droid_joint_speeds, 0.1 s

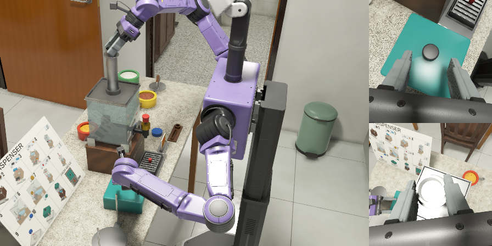R joints 139 15 86 83 85 87 16, 498 70 530, 56 32 -76, 50 -86 0, 41. L joints 133 118 39 130 77 81 -79, 367 296 123, 22 -60 -77, -94 -34 0, 56. Torso joints 818. Base. Camera -56 1389 1206, 16 -80 -57, -97 -23 5

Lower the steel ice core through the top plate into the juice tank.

[0.00, 0.00, 0.00, 0.00, 0.00, 0.00, 0.00, 0.67, 0.00, 0.00, 0.00, 0.00, 0.00, 0.00, 0.00, 0.41, 0.000, 0.000, 0.000, 0.00]
